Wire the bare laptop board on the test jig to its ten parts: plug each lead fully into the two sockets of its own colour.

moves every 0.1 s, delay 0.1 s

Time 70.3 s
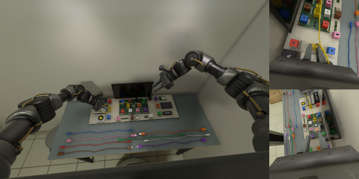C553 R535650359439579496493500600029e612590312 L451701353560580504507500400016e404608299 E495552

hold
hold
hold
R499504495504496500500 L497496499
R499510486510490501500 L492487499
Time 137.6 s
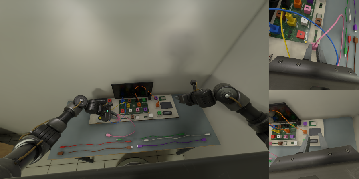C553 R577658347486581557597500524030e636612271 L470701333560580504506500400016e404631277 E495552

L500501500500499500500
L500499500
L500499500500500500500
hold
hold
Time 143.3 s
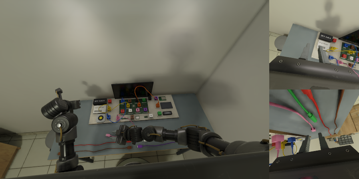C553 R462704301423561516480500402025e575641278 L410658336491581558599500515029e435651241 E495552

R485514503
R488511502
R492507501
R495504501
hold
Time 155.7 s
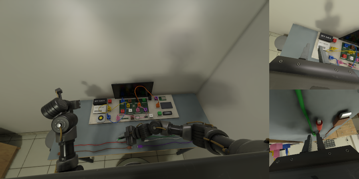C553 R475709295421562494508500400017e583639281 L410658336491581558599500515029e435650241 E495552

R500505500
hold
hold
hold
hold
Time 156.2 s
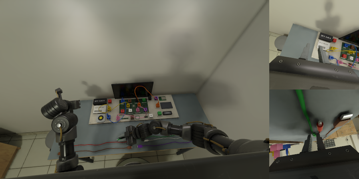C553 R475710295421561494508500400017e582639281 L410658336491581558599500515029e435650241 E495552

R500504500500500499483
hold
hold
hold
hold
hold
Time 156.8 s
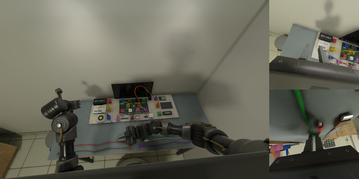C553 R475710295421561493508500400010e582639281 L410658336491581558599500515029e435651241 E495552

R500499500
R500493499
R499485500
R500477500
R500479500
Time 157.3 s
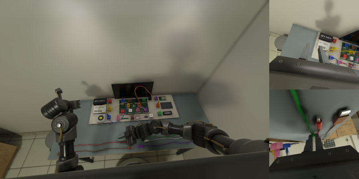C553 R475708295422562494508500400010e584638281 L410658336491581558599500515029e435650241 E495552

R500487500
R500497500
hold
hold
hold
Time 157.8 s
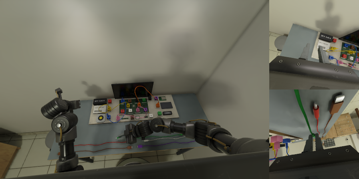C553 R475702295422562493508500400010e586637282 L410658336491581558599500515029e435650241 E495552

R499487503499502500500e503500499
R496473507496504500500
R492461516491509501500
R488457524485514501500
R484456534480520501500
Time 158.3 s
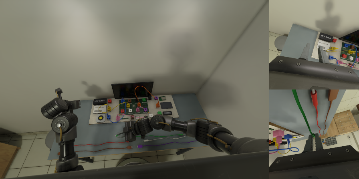C553 R474693298421561495502494400010e587636284 L410658336491581558599500515029e435650241 E495552

R480460541476523501500
R479464545474526501500
R480464547472529501500
R493466541471530501500
R508468535470531502500
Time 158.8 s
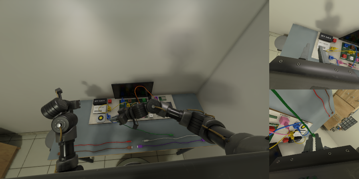C553 R465673319419559503464454419010e579632292 L410658336491581558599500515029e435650241 E495552

R531480523470531502500
R548491514469532502500
R557501508468531502500e536506479
R556505506468531502500e534505479
R555508505469531501500e533502481
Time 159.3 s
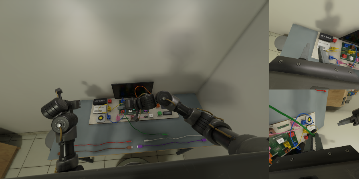C553 R481664330422561515437424482010e588633289 L410658336491581558599500515029e435650241 E495552

R554510505469531501500e532499483
R555511506469531501500e531496485
R557513506469531502500e530494486
R559515506468531502500e529492488
R559517507468531501500e527491490
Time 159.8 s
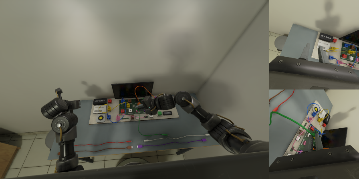C553 R507668332429568520447430549010e604632279 L410658336491581558599500515029e435650241 E495552

R558520508470530501500
R556522509472528501500
R555527509473527501500
R551530510475524501500
R541533510480520501500
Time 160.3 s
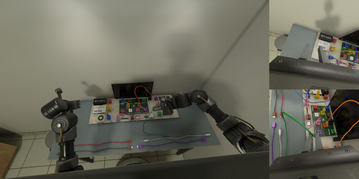C553 R539679337437576516493474596010e616628275 L410658336491581558599500515029e435650241 E495552

R530532511485515500500
R517528508491509500500
R509521506495505499500
R503513503498503499500
R501505502
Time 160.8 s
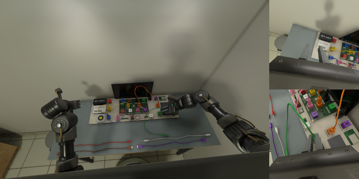C553 R553694341440579512516498599010e615627277 L410658336491581558599500515029e435650241 E495552

R501501500500500500500
hold
hold
hold
R500502500499502500500
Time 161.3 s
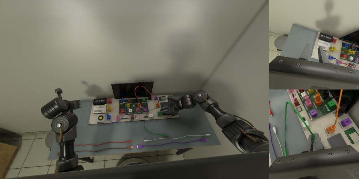C553 R553696341440579512517498598010e615627277 L410658336491581558599500515029e435650241 E495552

R500505500498503500500
R500507500
R500506500
R500505500
R500506500
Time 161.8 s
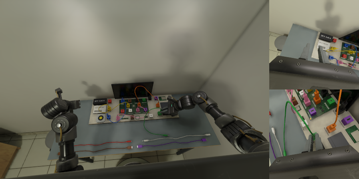C553 R553698341440579512520500598010e614628277 L410658336491581558599500515029e435650241 E495552

R500505500499500499500
hold
hold
hold
R501504499
R501507500
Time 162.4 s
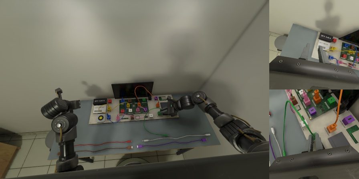C553 R553699341440579511520501598010e613628278 L410658336491581558599500515029e435650241 E495552

R501509500500500498500
R501509500
R501511500
R501513499499501497500
R501513499
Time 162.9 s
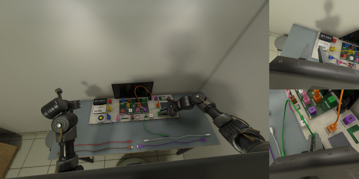C553 R553701342440579512520500598010e612628279 L410658336491581558599500515029e435651241 E495552

R501512499499500498500
hold
hold
hold
hold
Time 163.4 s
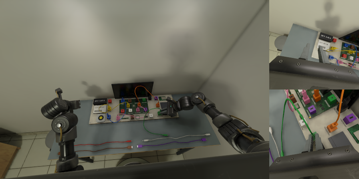C553 R553702342441580512520500598010e612628279 L410658336491581558599500515029e436651242 E495552

R501505500500500499500
R501501500500500500500
R500500500
R500499500
hold
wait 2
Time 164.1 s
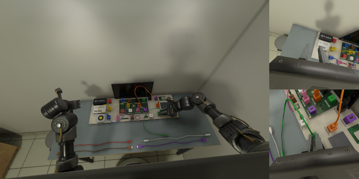C553 R553702341441580512520500598010e612628278 L410658336491581558599500515029e435650241 E495552

R500499500500500501520
hold
hold
hold
hold
hold
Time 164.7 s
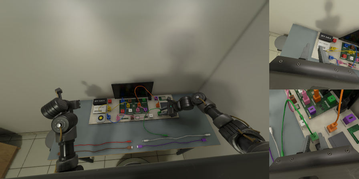C553 R553701342440579512520500598030e612628278 L410658336491581558599500515029e435650241 E495552

R504494499
R510482497
R514470496500502499500
R513463496501506498500
R509466497501512496500
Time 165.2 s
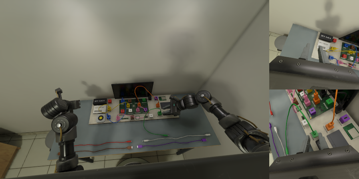C553 R557693340441580513522500598030e617626276 L410658336491581558599500515029e435650241 E495552

R505475498502521493500
R501484499503527491500e503511473
R499487498504530490500e496514474
R499488499505531491500
R499488499505531492500
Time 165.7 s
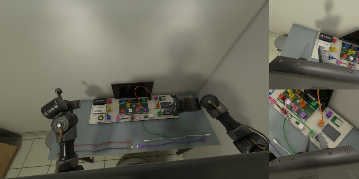C553 R559682339463585537559490580030e621629265 L410658336491581558599500515029e435651241 E495552

R499489499505531493500
R498488499506530494500
R497487499506529495500
R496486498507527498500
R495487498507522501500
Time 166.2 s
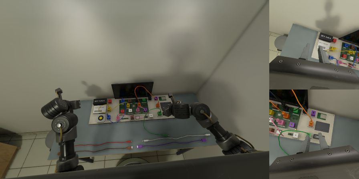C553 R558676339497583556589477538030e612637258 L410658336491581558599500515029e435650241 E495552

R498489498506516503500
R497489499506510505500
R495490499506506506500
R495491499504502507500
R494493498503499507500e515471522
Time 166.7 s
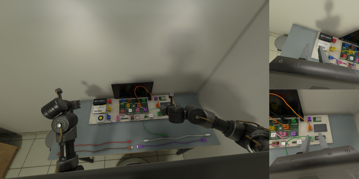C553 R555670338506576565597481514030e622624273 L410658336491581558599500515029e435650241 E495552

R494494496501496507500e515472520
R495492497501494507500e515471518
R491492497499487507500e515478506
R485490497497478507500e517477503
R482488496495471505500e514474507
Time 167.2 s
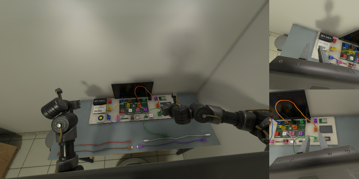C553 R552666337488575565596492527030e630610281 L410658336491581558599500515029e435650241 E495552

R481489495493470502500
R483492495493473500500
R485494497494478499500
R489496497495485498500
R494497499498492499500
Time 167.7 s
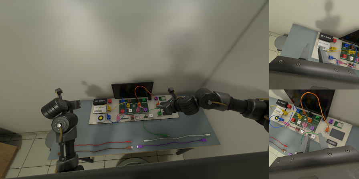C553 R543661335460580545575500566030e634600287 L410659336491581558599500515029e435650241 E495552

hold
R501501499500500500500
hold
R500500500 B501500500
B510500500
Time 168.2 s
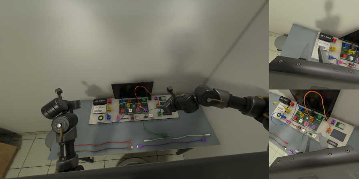C553 R542661335459581543572500569030e633598289 L410658336491581558599500515029e435650241 E495552

B525500500
B537500501
B540500503
B531500503
hold
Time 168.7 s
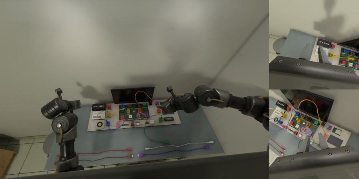C553 R542661334459581542572500569030e633598286 L410659335491581558599500515029e436650237 E495552

hold
R500495489
hold
hold
hold
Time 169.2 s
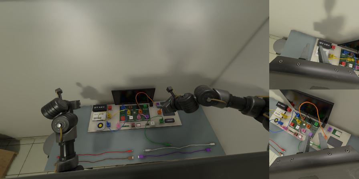C552 R542660336459580543572499569030e632599292 L410658337491581558599500515029e435651244 E495552

hold
hold
hold
hold
R501501499 L502500500
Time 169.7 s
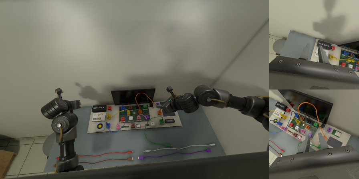C553 R542661335459581543572500569030e633598290 L410658336491581558599500515029e435651241 E495552

R505506492499497498500 L511501497499503500500
R510510479498494496500 L522500490498506500500
R516514465497491493500 L534497481498509499500
R519518456496487491500 L543496476499512499500
R521522453494484489500 L548497475500514500500
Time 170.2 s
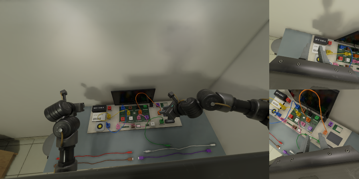C553 R547665325461585536565497576030e635598286 L420658331496582557600500506029e434651236 E495552

R522525452493482488500 L551498475502516501500
R522526454493481487500 L551498476504519502500
R521528453493480486500 L551497475505522502500e533497469
R521530453493481486500 L550497475503524502500e536495478
R520532455493482487500 L547497476501526501500e532495488
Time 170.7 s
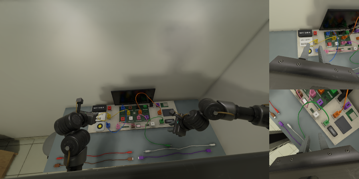C553 R557678300473595515536496593030e638599282 L445657318513579559596504474029e444651221 E495552

R517533462494485489500 L543497479499526499500e514498499
R513534470495488491500 L541498480497526498500e500501504
R508531480497492494500 L533499483496521499500e498501504
R504524489 L525499487497515499500e502500503
R502514495500498499500 L514499492498508499500
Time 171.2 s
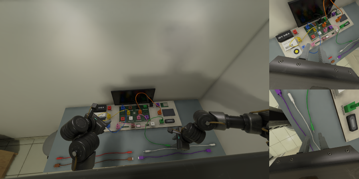C553 R564695284486599502515500599030e634606279 L466656307536581547578501437029e452650218 E495552

R501506498
R500502500500500500500
R499500501
hold
hold
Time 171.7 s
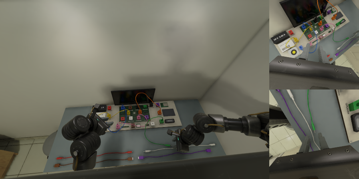C553 R564697284486599502514500599030e634608278 L468655306539581544575500434029e452650218 E495552

L500500500
R498505500500499500488
R494515501500498500500
R490523502500497500500
R488526503500496500500e486514503
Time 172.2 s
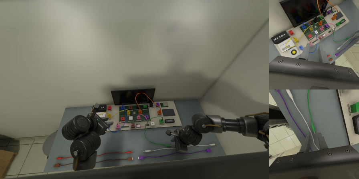C553 R563701284486599502513500599020e633610278 L468655306539581544575500434029e452650219 E495552

R490523502500497500500
R494517502
R498511500
R499506500
R499503500
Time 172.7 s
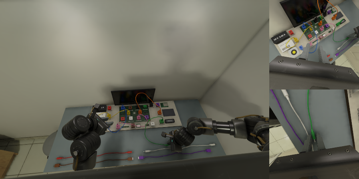C553 R560710285486599501509500600018e628615278 L468656306539581544575500434029e452650219 E495552

R500501502
R500500503
hold
R503501501
R509503500
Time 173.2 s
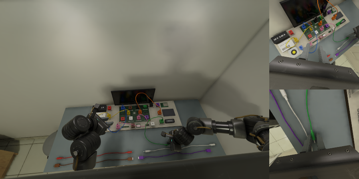C553 R559711286486599501509500600018e627615279 L468656306539581544575500434029e452650219 E495552

R511503499
hold
hold
hold
hold
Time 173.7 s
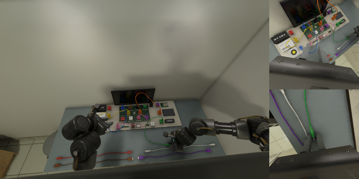C553 R562712286486599501509500600018e629614277 L468655306539581544575500434029e452650219 E495552

R500500500
R500500500500500500482
hold
hold
hold
R500497500
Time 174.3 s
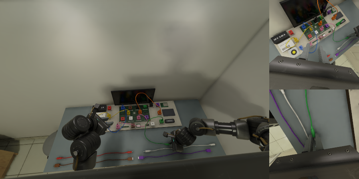C553 R562712286486599501509500600010e629614277 L468655306539581544575500434029e452650219 E495552

R500491500
R501484500
R500477500
R500479500
R500488500
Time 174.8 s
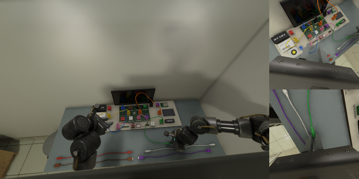C553 R562706286486599501509500600010e631612278 L468656306539581544575500434029e452650219 E495552

hold
hold
hold
hold
hold
Le495501501
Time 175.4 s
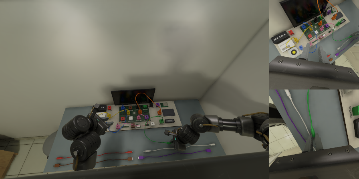C553 R563703286486599501509500600010e631611279 L468655306539581544575500434029e452650219 E495552

Le485503503
Le478504505
R498495501 L501500500500500501505e476503505
R494483503501501501500 L506499500499499502500e479502503
R488472505504505503500 L511498499498498503500
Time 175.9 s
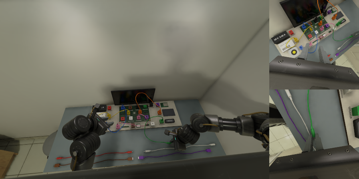C553 R562702286486599501509500600010e631611279 L468655306538581544575501434034e444651220 E495552

R480464509509512508500 L515497498498498504500
R475465510512516511500 L518497498498497505500
R475472509512515513500 L520497498498496505500
R479480508511511512500 L522497498499494503500
R484485507509508512500 L524496498500492500500
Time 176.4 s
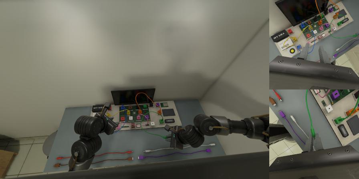C553 R552686290473594521531487594010e635609276 L477654305528586543579505439034e433652225 E495552

R487486506508507512500 L528496497503490494500
R488488506508506512500 L529496497506489487500
R486487506508506514500 L529496497508490482500
R483486507509506517500 L527496496507494479500e482498486
R479483510510507521500 L524497497506497480500e483497487
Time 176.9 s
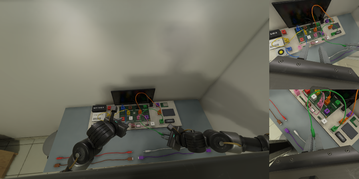C553 R544679293458583537545484588010e640611260 L490652304534577555588495453034e424651229 E495552

R475480512511509526500e497513471 L518498498503499485500e474495505
R472478513510511529500 L512498499502501491500e461490531
R471478514509511528500 L508499499501502495500e451483553
R471479514507511524500 L505500500500502496500e452475563
R474482512506509519500 L504501499499501496500e459471563
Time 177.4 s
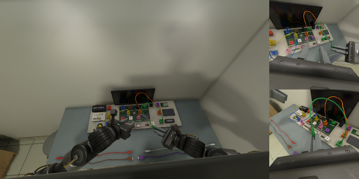C553 R531669299435551557564495577010e637618247 L497651303548566558586480452034e409647237 E495552

R480486508504507513500 L505500499498502496500e468469558
R490492504502504507500 L507500498498503496500e476468555
L508500498498504496500e482466554
L510501497497505496500e487464555
L511500498495506496500e493460557
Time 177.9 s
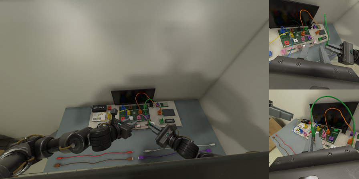C553 R525664302434537565571502571010e631626242 L500651303555564554582472450034e395632266 E495552

L512500498493508496500e499456556
L514500498491510496500e504455553
L518500498487514497500e511453552
L523501498485516498500e518459546
L529503499484515499500e526468538
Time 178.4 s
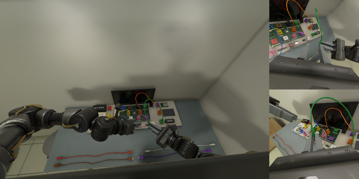C553 R525664302434537565571502571010e631626242 L507651303566567534571459442034e395612291 E495552

L531507499487513500500
L527511501
L521515502497503500500
L515515502
L511512502500500500500
